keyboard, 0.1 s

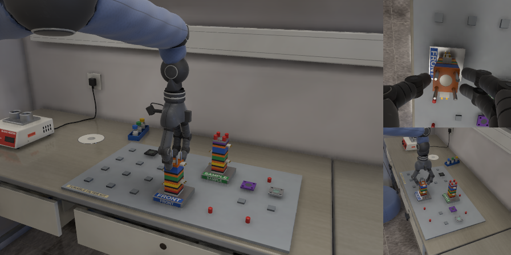R -42 409 850, 0 100 0, 37 0 93, 49, tips 0 -38 177, 15 33 178, -15 33 178. Base. Camera 552, 1 34 94, 100 -2 0

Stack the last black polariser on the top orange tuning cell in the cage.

> z6
